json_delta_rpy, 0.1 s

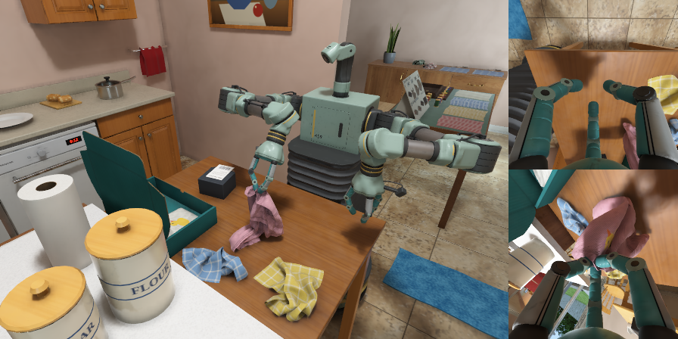R 589 -6 196, 58 0 -82, -40 87 -28, 2, tips 0 -6 146, 11 6 140, -5 8 147. L 434 279 129, 0 0 -100, 86 50 0, 36, tips 0 26 146, 23 -13 147, -23 -13 147. Base. Camera 1215 463 710, -69 -53 -50, -61 80 -1

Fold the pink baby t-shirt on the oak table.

{"right": {"position": {"x": -9.4, "y": 1.0, "z": -9.5}, "rotation": {"roll": 0.5, "pitch": 0.3, "yaw": 0.0}, "grip": 0.22}}
